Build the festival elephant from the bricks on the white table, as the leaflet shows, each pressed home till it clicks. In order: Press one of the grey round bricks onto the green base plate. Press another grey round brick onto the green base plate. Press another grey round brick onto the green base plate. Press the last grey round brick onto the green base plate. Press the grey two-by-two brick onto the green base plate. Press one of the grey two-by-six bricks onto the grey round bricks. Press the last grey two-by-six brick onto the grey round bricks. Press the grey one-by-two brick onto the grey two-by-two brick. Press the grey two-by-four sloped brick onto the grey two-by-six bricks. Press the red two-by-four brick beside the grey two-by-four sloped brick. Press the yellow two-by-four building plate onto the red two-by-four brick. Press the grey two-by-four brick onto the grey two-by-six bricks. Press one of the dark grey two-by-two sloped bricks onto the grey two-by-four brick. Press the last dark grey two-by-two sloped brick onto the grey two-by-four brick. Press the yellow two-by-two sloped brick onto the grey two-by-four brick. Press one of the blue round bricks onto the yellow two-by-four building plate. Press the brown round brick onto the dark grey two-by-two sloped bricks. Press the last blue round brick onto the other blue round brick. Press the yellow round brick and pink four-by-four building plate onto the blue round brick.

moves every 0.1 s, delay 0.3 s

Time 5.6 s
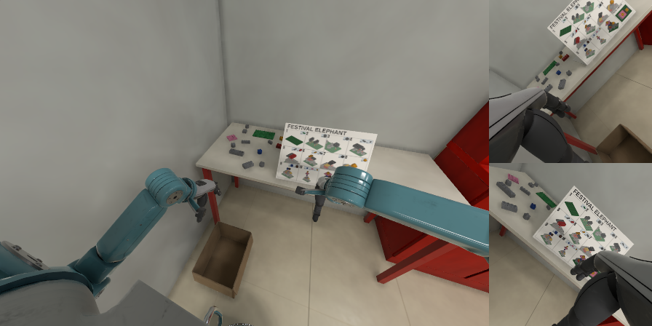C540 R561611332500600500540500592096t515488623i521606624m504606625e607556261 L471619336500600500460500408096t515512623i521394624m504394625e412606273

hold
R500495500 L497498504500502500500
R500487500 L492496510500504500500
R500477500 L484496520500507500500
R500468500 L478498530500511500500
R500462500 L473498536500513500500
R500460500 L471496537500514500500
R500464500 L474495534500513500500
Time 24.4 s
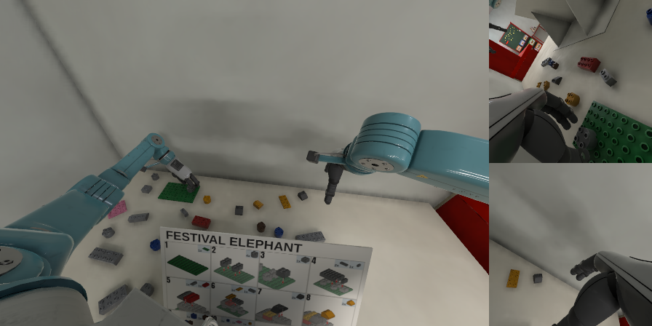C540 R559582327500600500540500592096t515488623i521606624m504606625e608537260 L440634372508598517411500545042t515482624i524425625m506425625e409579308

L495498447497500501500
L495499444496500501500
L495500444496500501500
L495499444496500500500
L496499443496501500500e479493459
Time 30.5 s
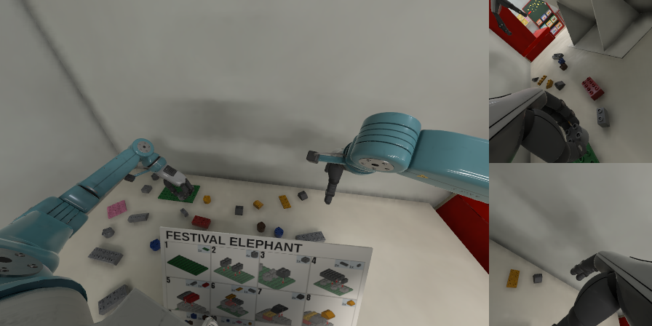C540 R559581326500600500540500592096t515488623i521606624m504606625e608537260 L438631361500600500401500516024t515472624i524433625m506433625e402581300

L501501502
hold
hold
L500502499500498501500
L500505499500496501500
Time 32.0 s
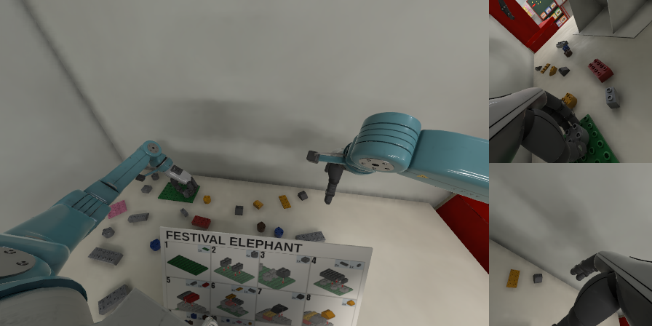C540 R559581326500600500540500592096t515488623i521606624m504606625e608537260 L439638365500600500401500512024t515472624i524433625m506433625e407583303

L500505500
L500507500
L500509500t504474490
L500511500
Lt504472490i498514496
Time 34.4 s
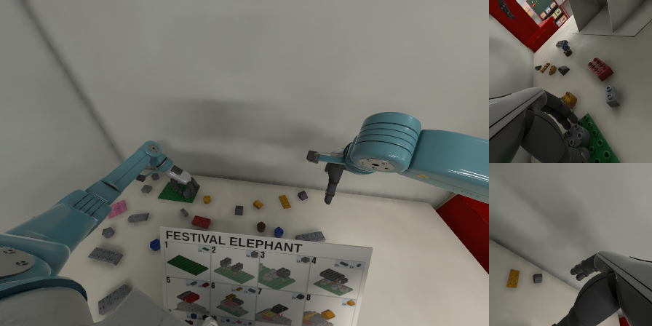C540 R559581326500600500540500592096t515488623i521606624m504606625e608537260 L439637366500600500401500512041t515481624i524426626m506425625e406582303

L472493481499488500500
L463496474500484500500e462495459
L457498469500482500500e466499451
L454499467500480500500e472501448
L451501466500479500500e478501446
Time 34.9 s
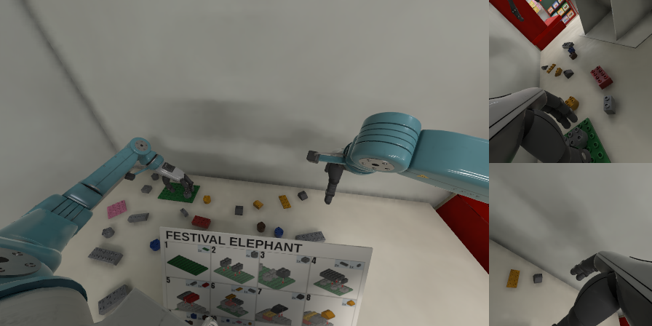C540 R559581326500600500540500592096t515488623i521606624m504606625e608537260 L430631359500600500400500498045t515483625i524424626m507423625e393580291

L450501465499479500500e485503447
L449500465499479500500
L450500466499479501500
L453501468499481501500
L458502471500483500500
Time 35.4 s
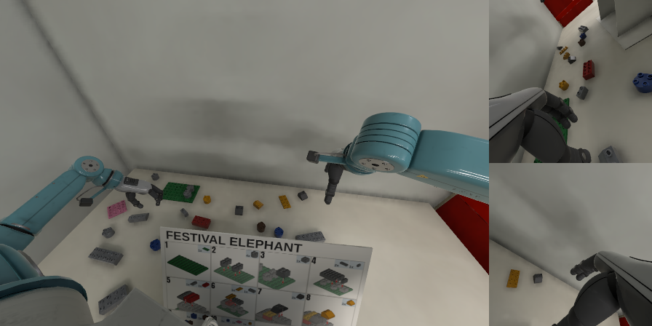C540 R559582327500600500540500592096t515488623i521606624m504606625e609537260 L404631342501600500408501461045t515483625i524424626m507423625e382582262

L466503476500485500500
L473504481499488501500
L482506487499492501500
L489508492499496500500
L495506497500498500500
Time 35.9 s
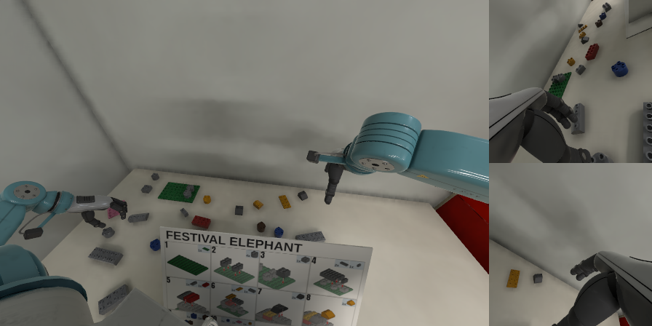C540 R559581326500600500540500592096t515488623i521606624m504606625e608537260 L382631326500600501425501434045t515483625i524424626m507423625e383583245

hold
hold
hold
L500501500500506500500
L500502499500512500500
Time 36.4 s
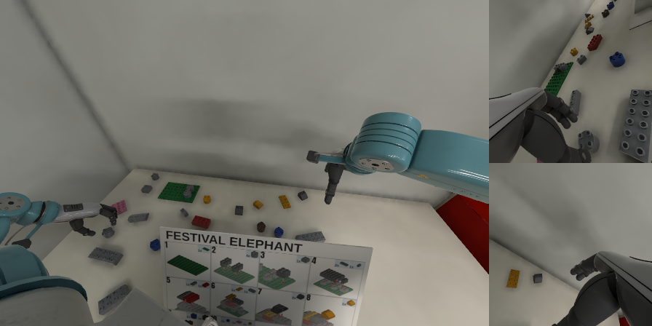C540 R559581326500600500540500592096t515488623i521606624m504606625e608537260 L378634323500600500429500429045t515483625i524424626m507423625e384584243

L500502499500514500500
L501502500500514500500
L501502500499514500500
L500501500500513500500
L500501499500511500500
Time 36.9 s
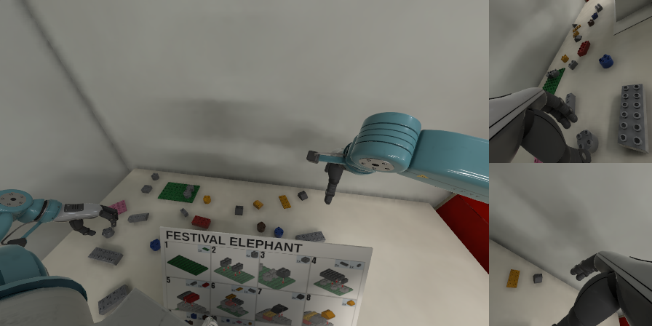C540 R559581326500600500540500592096t515488623i521606624m504606625e608537260 L378634323500600500417500444045t515483625i524424626m507423625e383582247

L500502499500508500500
L500508500500504500500
L500514500
L500514500
L501510500
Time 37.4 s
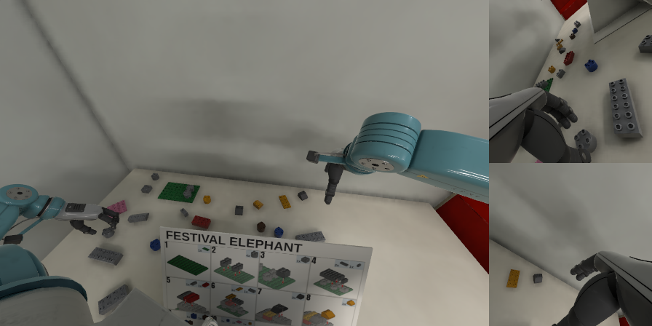C540 R559581326500600500540500592096t515488623i521606624m504606625e608537260 L378636323500600500409500459045t515483625i524424626m507423625e382581252

L500505500
L500502500
hold
Lt500496500i500504500m500503500
Lt500490500i500509500m500509500
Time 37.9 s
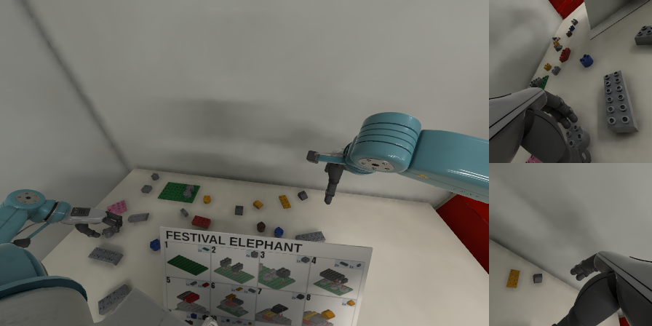C540 R559581326500600500540500592096t515488623i521606624m504606625e608537260 L378641323500600500409500459045t515483625i524424626m507423625e382583253

Lt500487500i500513500m500512500
Lt500496499i500503499m500502499
Lt501486496i499507498m500506498
Lt502475491i498511496m499511495
Lt503468487i498517495m499516494
hold
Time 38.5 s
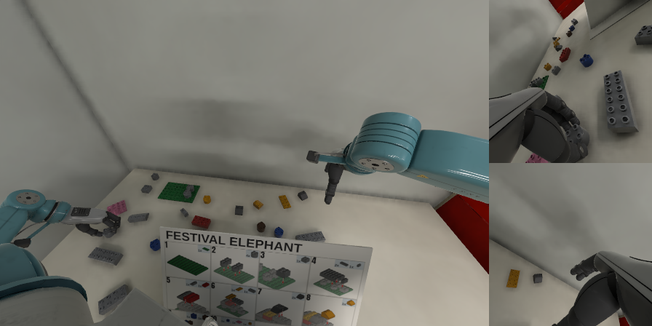C540 R559581326500600500540500592096t515488623i521606624m504606625e608537260 L378641323500600500409500459028t515474625i524432625m507431625e382583253

Lt503469488i497518495m500516494
hold
Lt504470488i497517494
L500499500t504472490i498515495m499514495
L501493501t504474491i498514495m499513495
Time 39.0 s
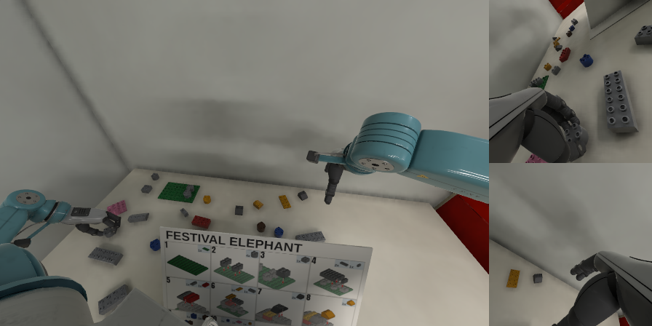C540 R559581326500600500540500592096t515488623i521606624m504606625e608537260 L378641323500600500409500459023t515471624i524434626m507432625e382583253

L503486504500498500500t503476491i497513496m499512495
L509482510500494501500t503476492i497512496
L515483517500490501500t503477492m500511496
L524487527500485500500t503476492e500500505
L532491537500481499500i498513496m500512496
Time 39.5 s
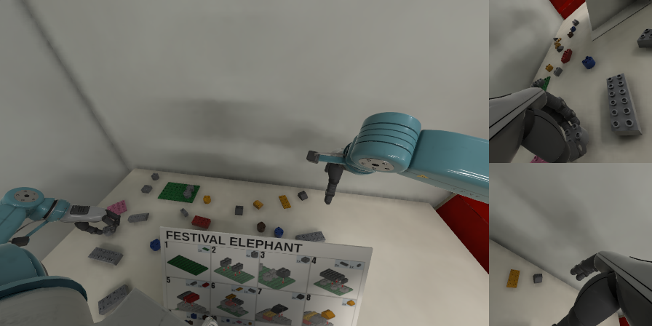C540 R559581326500600500540500592096t515488623i521606624m504606625e608537260 L379637324500600500410500457023t515472624i524434625m506433625e382582252

L536494541500478499500
L537497542500477500500
L538499543501477500500
L537500543501477500500
L537501542501477500500
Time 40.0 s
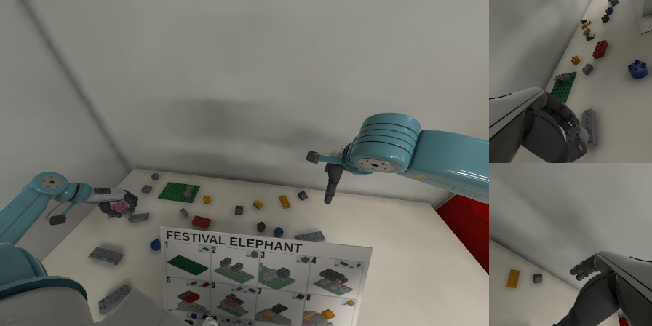C540 R559582327500600500540500592096t515488623i521606624m504606625e608537260 L395632342500600499428499430024t515472624i524434625m506433625e383584258

L536502541501478500500
L533504538501479500500
L528505533501482500500
L523507526501485500500
L518509520501488500500
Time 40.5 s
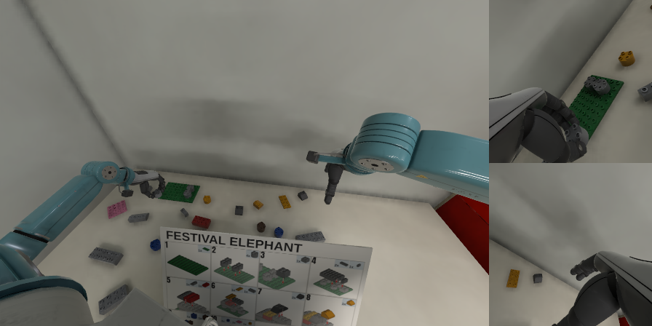C540 R559582327500600500540500592096t515488623i521606624m504606625e608537260 L414632364500600499463499407024t515472624i524434625m506433625e390587275

L512510513501493500500
L506509507501497500500
L502506502500499500500
hold
L500500500
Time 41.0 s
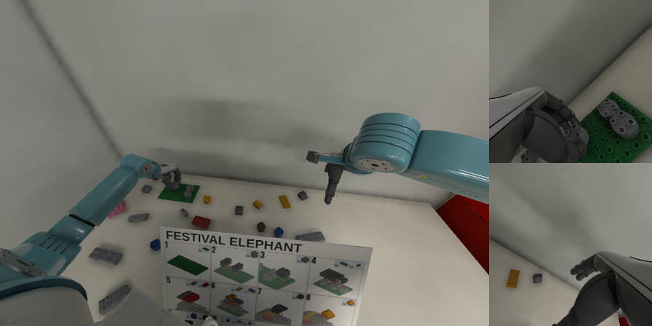C540 R559582327500600500540500592096t515488623i521606624m504606625e608537260 L424636375500600500484500401024t515472624i524434625m506433625e399593283

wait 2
L500501500501499500500
L500502501
L500502501500499500500
L500501501500499500500
L500502500
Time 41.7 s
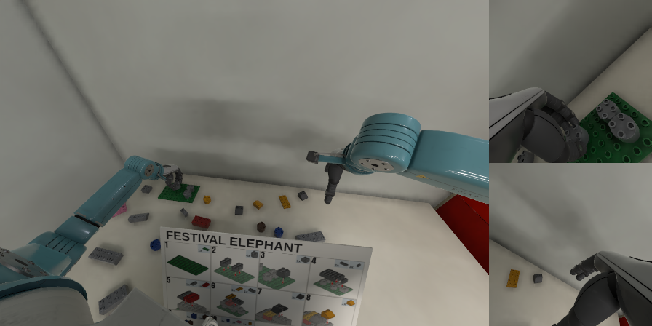C540 R559582327500600500540500592096t515488623i521606624m504606625e608537260 L425638376500600500485500401024t515472624i524434625m506433625e399593283

L500502500
L500503500
L500503500
L500505500
L500507500
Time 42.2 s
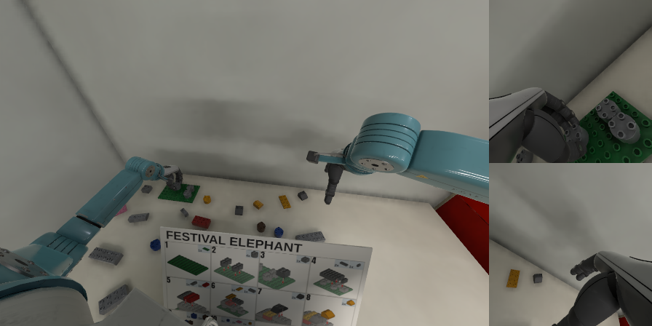C540 R559582327500600500540500592096t515488623i521606624m504606625e608537260 L425639376500600500486500401024t515472624i524434625m506433625e400594283

L500509499t502475491
L500511499
hold
Lt502473490i498514496m500512495
Lt503472490m500513495
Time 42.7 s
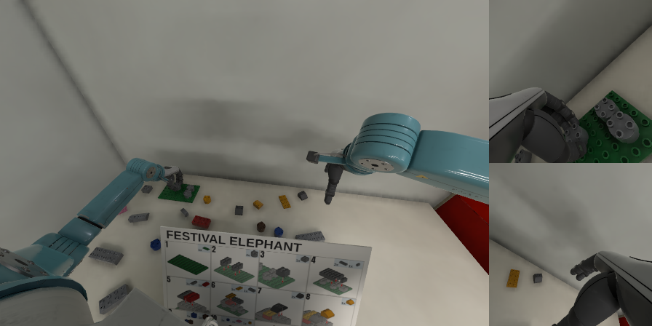C540 R559582327500600500540500592096t515488623i521606624m504606625e608537261 L424640376500600501486501401024t515472624i523434625m506433625e400594283

Lt503471489
Lt502478493i499511497m500510497
L500505500t500492498i500504499m500503499
L500503500t500501500i500499500m500499500
L500501500t500501500i499498500m500499500
L500500499t500501500i499498500m500498500
Lt500501500i500498500m500498500
Lt500506500i500494500m500494500
Lt500507500i500493500m500493500
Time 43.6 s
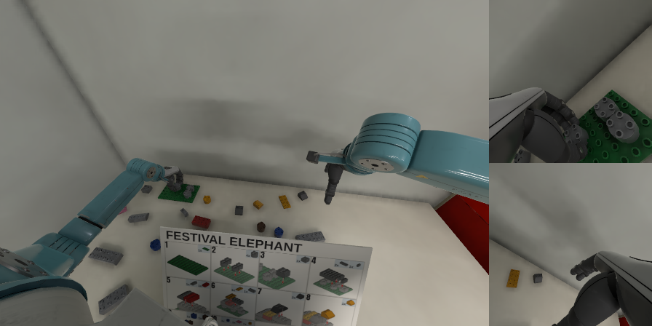C540 R559582327500600500540500592096t515488623i521606624m504606625e608537260 L425640376500600500486500401028t515475624i524432625m506432625e400594283

Lt500505500i500495500m500496500
L500499500
L500496500
L500492500
L500487500
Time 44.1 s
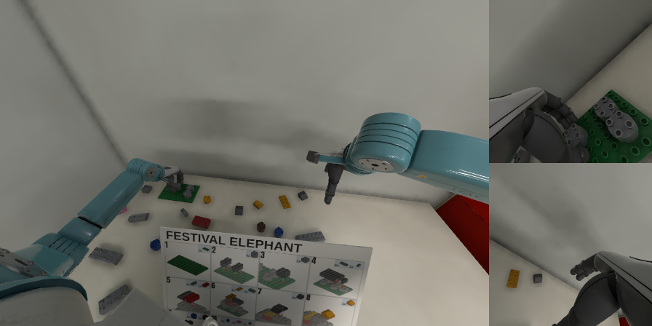C540 R559582327500600500540500592096t515488623i521606624m504606625e608537260 L425640376500600500486500401041t515481624i523425625m506425625e400594282

L499485501500499500500t500501500i500499500m500499500
L495488503500493499500
L490493506500487498500
L483498509500480497500
L478500511500474496500
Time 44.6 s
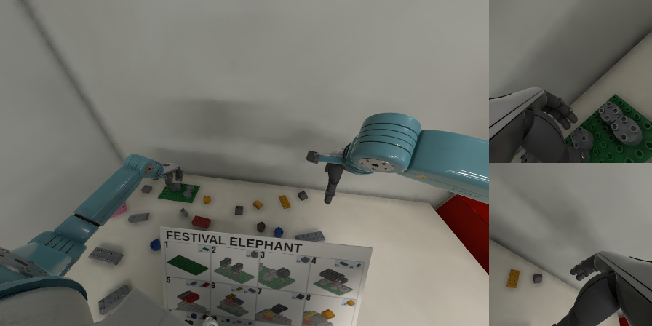C540 R559582327500600500540500592096t515488623i521606624m504606625e608537260 L424634376500600500488500401042t515482624i524424625m506424625e399593283

L475501512500471495500
L474502513501469496500
L473501514502468497500
L474500513503467497500
L473499513503467497500
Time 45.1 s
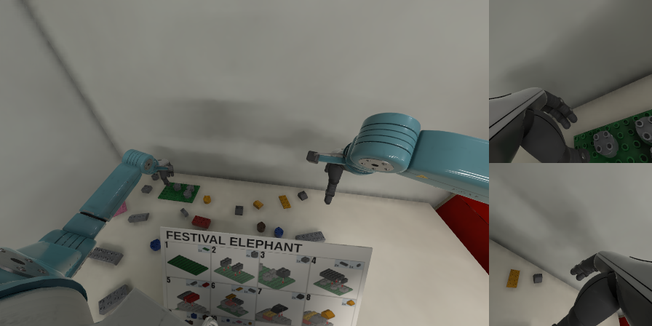C540 R559582327500600500540500592096t515488623i521606624m504606625e608537260 L414633382507600502531499405043t515482624i524424625m506424625e405595287

L474499513503468497500
L477498512504471498500
L479498510504474499500
L483499509503478499500
L486501507502483499500
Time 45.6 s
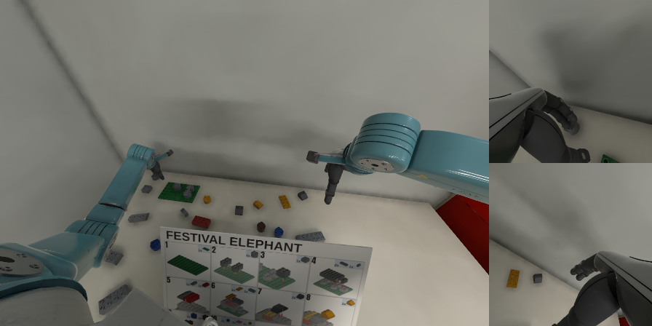C540 R559582327500600500540500592096t515488623i521606624m504606625e608537260 L400633389510599512580499440043t515482624i524424625m506424625e414595296

L490503505502488500500
L494504503501492501500
hold
hold
L500500500
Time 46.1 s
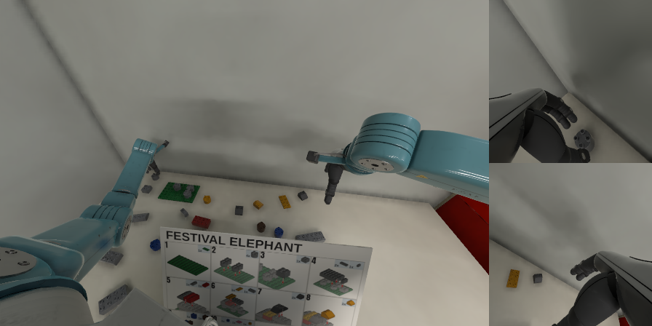C540 R559582327500600500540500592096t515488623i521606624m504606625e608537260 L392633393507598520595500469043t515482624i524424625m506424625e419592303

hold
L500501500
L499506501500501500500
L498511502500502499500
L499513501
L500512500
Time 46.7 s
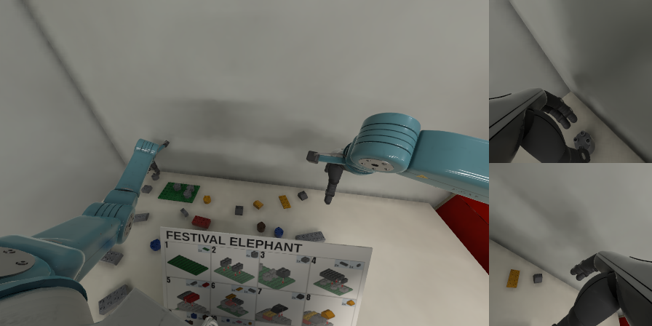C540 R559582327500600500540500592096t515488623i521606624m504606625e608537260 L391635394506598520595500470043t515482624i524424625m506424625e419592303

L500511500
L500508501501500500500
L500504500
hold
L500500500
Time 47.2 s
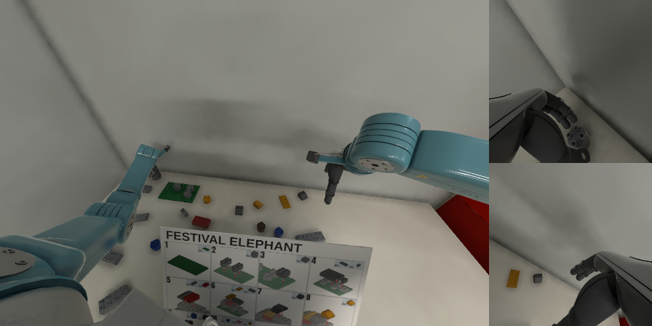C540 R559582327500600500540500592096t515488623i521606624m504606625e608537260 L391641394507598520595500469043t515482624i524424625m506424625e420592303

Lt500497500i500502500m500502500
Lt500492500i500508500m500508500
Lt500488500i500511500m500511500
Lt500493500i500508500m500508500
Lt501493498i500503499m500503499
Lt502481494i499508498m500507497
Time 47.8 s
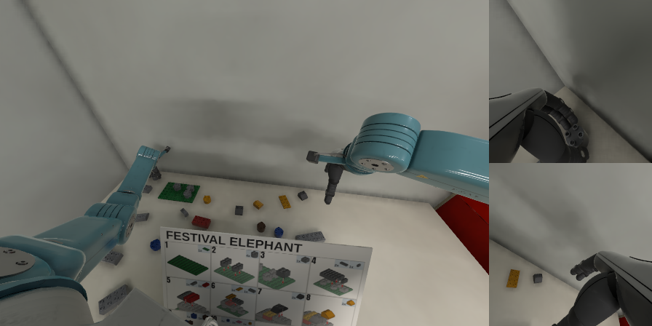C540 R559582327500600500540500592096t515488623i521606624m504606625e608537260 L391641394507598520595500469029t515475624i524431625m506431625e420592303

Lt504469488i498513495m499513494
Lt503469488i498515495m499514494
Lt503469488i498517495m499516494
hold
hold
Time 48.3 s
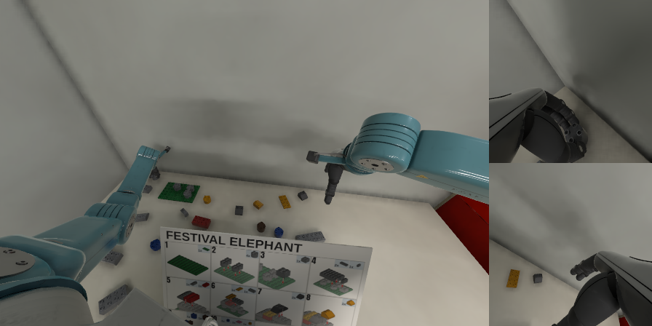C540 R559582327500600500540500592096t515488623i521606624m504606625e608537260 L391641394507598520595500469024t515471623i524433625m506433624e420592303

hold
Lt503470488i497515495m500515494
L500499500t503472489m500514494
L502492498t503472490i498514496m500513495
L506484495t503473490
L515481488499500501500
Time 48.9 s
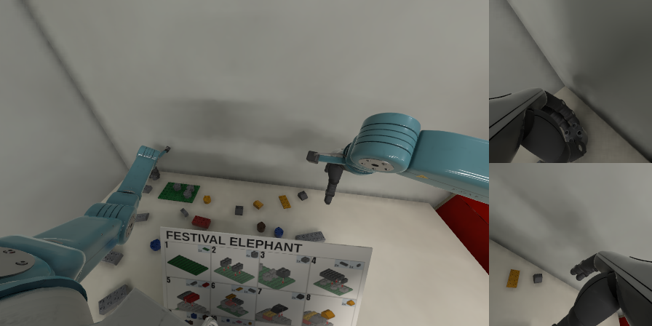C540 R559582327500600500540500592096t515488623i521606624m504606625e608537260 L391641394507598520595500469023t515472624i524433625m506433625e420592303

L525482479
L535486471
L542491465t503474491i498513496
L543495465e507520475
L539498469t503475491m500512495
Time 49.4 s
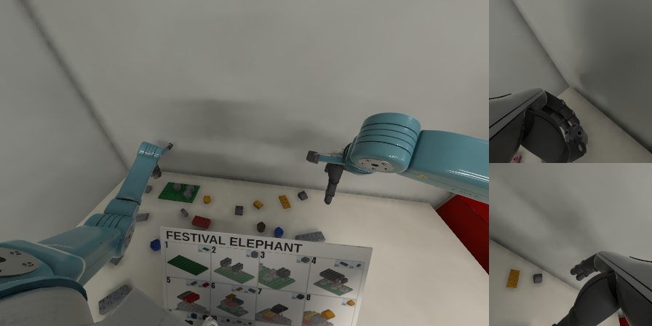C540 R559582327500600500540500592096t515488623i521606624m504606625e608537260 L401632385506598520595501469024t515472624i524433625m506433625e420599295

L532501474499501500500
L526502479
L518505486
L510506492
L505504496
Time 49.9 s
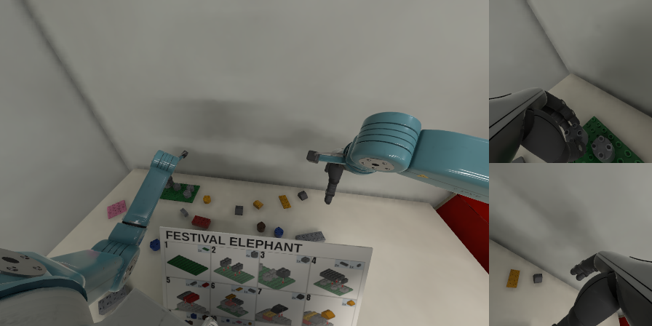C540 R559581326500600500540500592096t515488623i521606624m504606625e608537260 L420631370506598520595501468024t515472624i524433625m506433625e425607284

hold
hold
hold
L501502501500500499500
L501505501
L501508500
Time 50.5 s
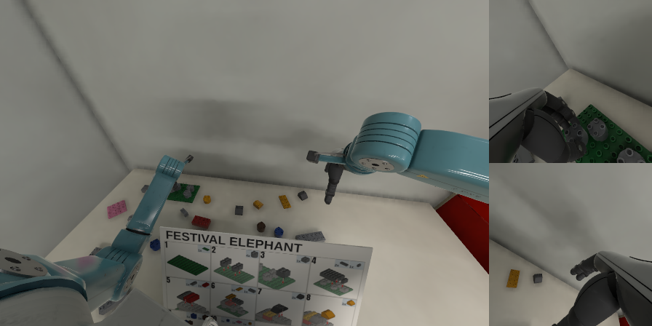C540 R559581326500600500540500592096t515488623i521606624m504606625e608537260 L423632367506598519595501468024t515472624i524433625m506433625e426608282

L500510500
L500510500
L500508500
L501505501
L500504502
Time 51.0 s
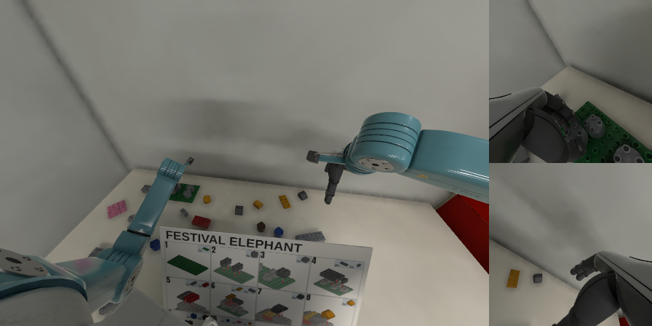C540 R559581326500600500540500592096t515488623i521606624m504606625e608537260 L423636368507598519595500468024t515472624i524433625m506433625e427609281

L500503502
L500502501
L500502500
L500503500
L500505500
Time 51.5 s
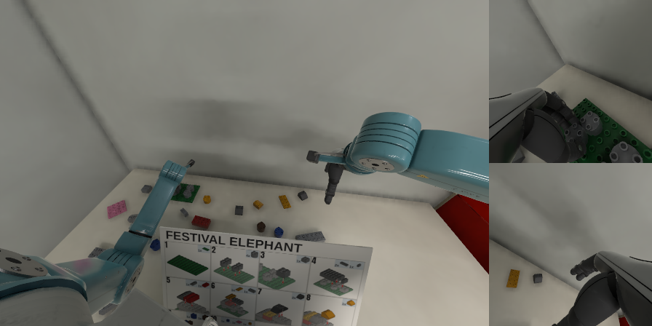C540 R559581326500600500540500592096t515488623i521606624m504606625e608537260 L424639368507598519595500468024t515472624i524433625m506433625e427609281

L500507500
L500509500
L500511500t502473490i497514495m500513495
L500510500
Lt503471489
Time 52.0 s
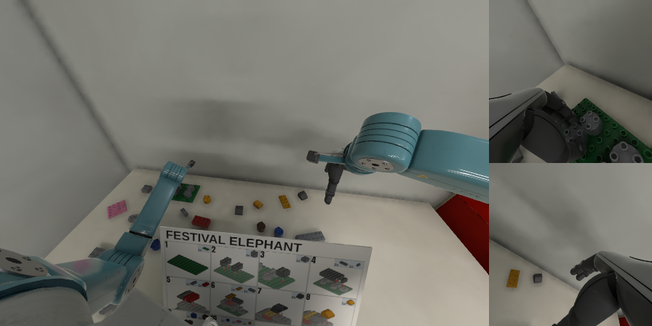C540 R559581327500600500540500592096t515488623i521606624m504606625e608537261 L423639369507598520595500468024t515472624i524434625m506433624e427609281

Lt503470488i498515495m499513495
Lt503469488m499514495
Lt502476492i498512497m499511497
L500506499t501492498i499504499m500504499
L500504500t500501500i500499500m501500500
L500502500t500501500i500499500m501499500
L500501500t500501500i500498500m500498500
L500500500t500502500i500498500m500497500
Lt500507500i500494500m500493501
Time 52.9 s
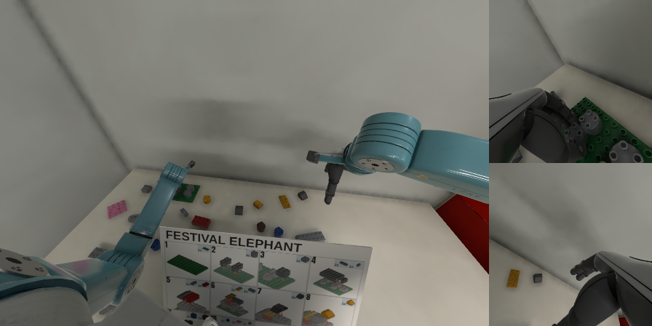C540 R559581326500600500540500592096t515488623i521606624m504606625e608537260 L423640368507598520595500468026t515474624i524432625m507433624e427609281

Lt500507500i500494500m500491501
Lt500505500i500496500m500490501
L500501500m500492501
Lm500494501
L500499500m500496502
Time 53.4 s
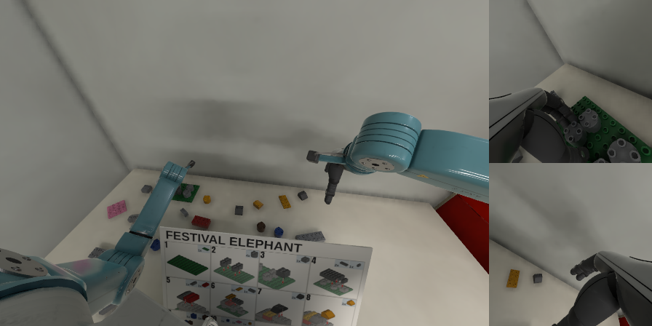C540 R559581326500600500540500592096t515488623i521606624m504606625e608537260 L423640368507598520595500468041t515481624i524425625m507425624e427609281

L500495500
L500489500t500499500
L500485500t500501501i500498501m500503500
L496485501500504500500i500498500m500504499e490496502
L491488503499510500500t500501500i500499500m500504499
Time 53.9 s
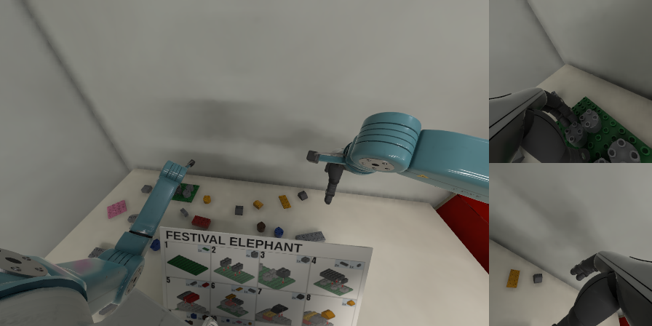C540 R559581326500600500540500592096t515488623i521606624m504606625e608537260 L424637368507598519595500468045t515482624i524425625m507419626e427609281

L485493504497517501500
L480496504496524502500
L476498505497529502500
L473499506497531503500
L472500506498532503500
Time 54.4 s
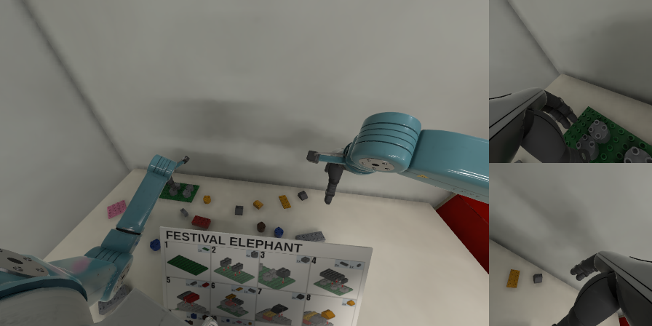C540 R559581326500600500540500592096t515488623i521606624m504606625e608537260 L418632369509599514584500446044t515483624i524424625m507423625e417606281

L473500506498532503500
L473500505498532503500
L473500505499533503500
L474500505499531504500
L477500505500527504500
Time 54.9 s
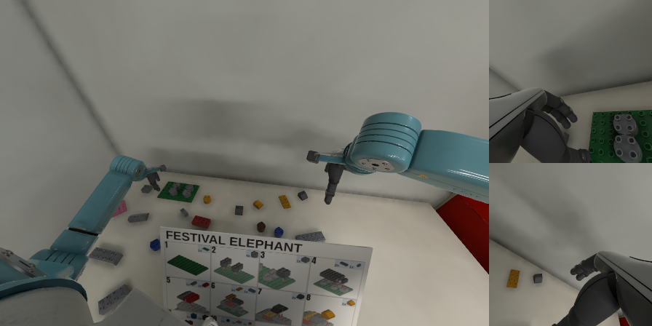C540 R559581326500600500540500592096t515488623i521606624m504606625e608537260 L403632372508600503539500408044t515483624i524424625m507423625e399596277

L481501504500523503500
L484502503500519503500
L489504502501514503500
L493506501501509502500
L496504500500505501500
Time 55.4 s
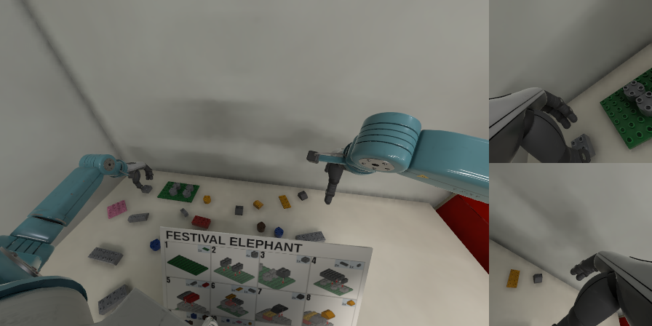C540 R559581326500600500540500592096t515488623i521606624m504606625e608537260 L391632374502600500492500400044t515483624i524424625m507423625e390585279

hold
hold
L501506500500499500500
L501512499
L501514499500499500500
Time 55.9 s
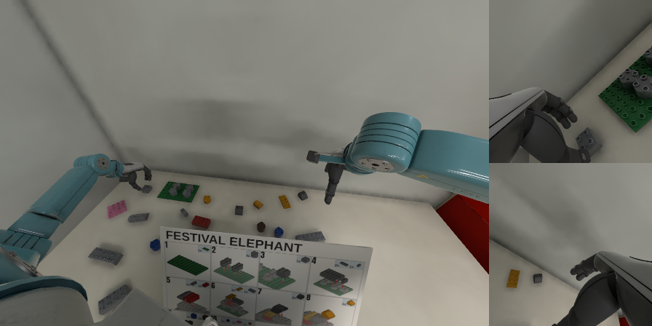C540 R559581326500600500540500592096t515488623i521606624m504606625e608537260 L389634375500600500483500401044t515483624i524424625m507423625e389584280

L501513500
L500511500
L500507500
L500503500
hold
